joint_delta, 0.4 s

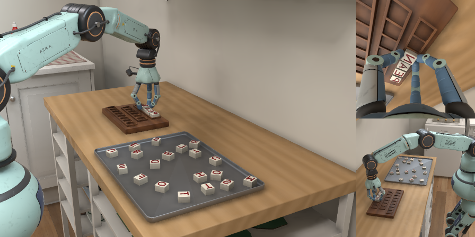R joints -34 64 43 -3 70 34, 567 385 926, -1 0 -100, 100 1 -1, 20, tips 0 -35 147, 9 5 147, -8 5 146. Torso joints 310. Base. Camera 1 -952 1377, 43 84 -33, 89 -46 -1

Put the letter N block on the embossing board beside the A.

R500500501500499500503t500494500i503501500m497501500 B500500500
